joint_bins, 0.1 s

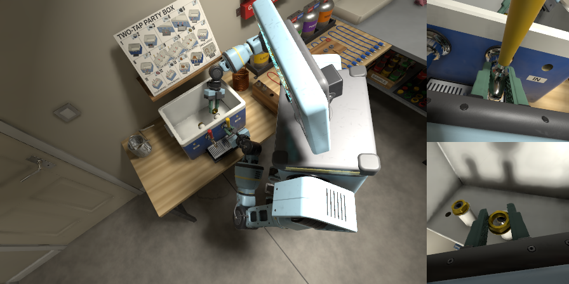R joints 99 62 -101 99 118 -54 -119, 469 -250 173, 6 59 -80, -60 -62 -50, 30. L joints 44 11 -78 117 -15 -61 -129, 363 -145 163, 68 -64 -36, -68 -73 0, 23. Torso joints 495. Base. Camera 175 386 1079, 24 -42 -87, -96 -22 -16

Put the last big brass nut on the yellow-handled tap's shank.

127 128 128 128 127 129 128 0 128 128 128 128 128 128 128 0 128 128 128 128
